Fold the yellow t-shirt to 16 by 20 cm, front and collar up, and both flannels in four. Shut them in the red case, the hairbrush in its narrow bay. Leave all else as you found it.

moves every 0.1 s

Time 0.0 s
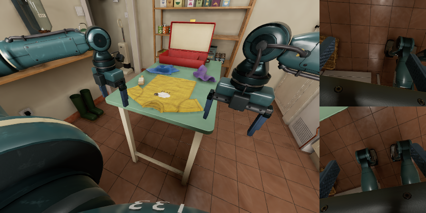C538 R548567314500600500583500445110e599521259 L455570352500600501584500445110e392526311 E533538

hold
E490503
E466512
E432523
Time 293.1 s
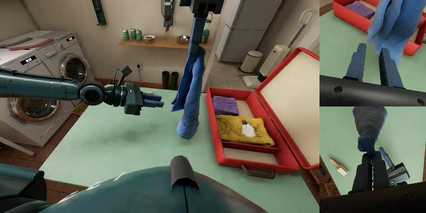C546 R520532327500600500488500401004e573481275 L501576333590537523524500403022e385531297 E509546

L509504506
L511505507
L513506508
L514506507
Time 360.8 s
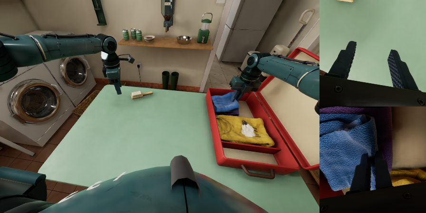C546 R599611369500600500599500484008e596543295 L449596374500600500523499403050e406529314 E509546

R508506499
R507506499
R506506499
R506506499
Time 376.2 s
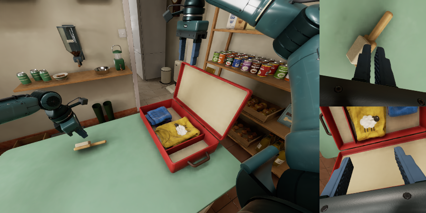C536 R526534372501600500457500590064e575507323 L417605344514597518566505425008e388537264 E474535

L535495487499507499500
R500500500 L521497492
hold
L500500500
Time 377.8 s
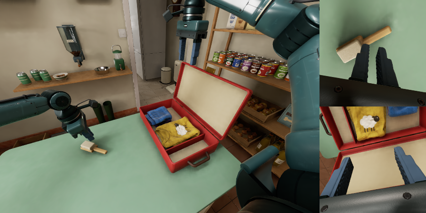C536 R526534372501600500457500590064e575507323 L424606342515598513550504413016e390537266 E474535

L500506501499512503500
L499507501499513503505
L499507500499514503500
L499507500499515504504
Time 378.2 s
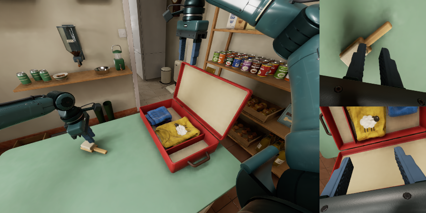C536 R526534372501600500457500590064e575507323 L424609342512599509532505405025e392539268 E474535

L499509501499517504500
L499510501498518504504e509502508
L499511501498518504500
L499510501499518505503
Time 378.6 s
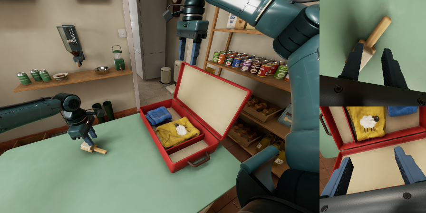C536 R526534372501600500457500590064e575507323 L424613342508600504505504400032e395541271 E474535

L499512501499519505500
L499512502498518504500
L500513501498517504500
L499512500499516504503
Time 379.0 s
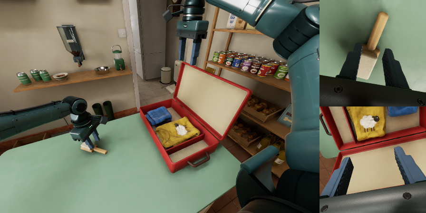C536 R526534372501600500457500590064e575507323 L423618343502600501479501402035e399544273 E474535

L499512500499512503500
L500512500499507501500
L500512500500503501500
L500511501
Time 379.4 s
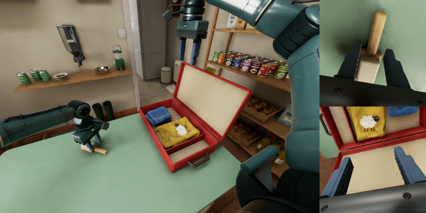C536 R526534372501600500457500590064e575507323 L423623343500600500470500405036e400547274 E474535

L500510500
L500509500
L500509500e502502501
L500508500e502501501
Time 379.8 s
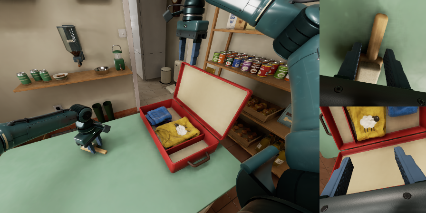C536 R526534372501600500457500590064e575507323 L423628343500600500470500405036e401549275 E474535

L500504500
hold
L500500500
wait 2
L500501500
L500502500
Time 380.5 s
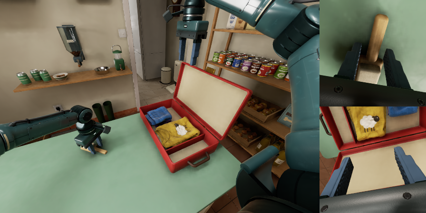C536 R526534372501600500457500590064e575507323 L423629343500600500470500405036e402549275 E474535

L500502500
L500502500
L500503500
L500504500
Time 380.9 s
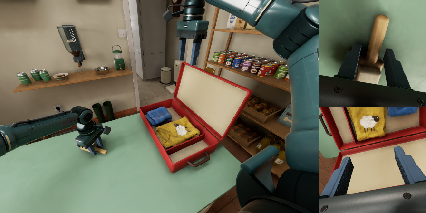C536 R526534372501600500457500590064e575507323 L423630343500600500470500405036e402550275 E474535

L500505500
L500505500
L500504500
L500500500
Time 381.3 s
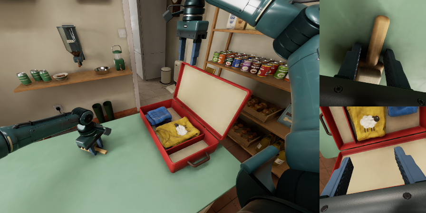C536 R526534372501600500457500590064e575508323 L423631343500600500470500405035e402551275 E474535

hold
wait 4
L500500500500500500493
hold
L500500500500500499500
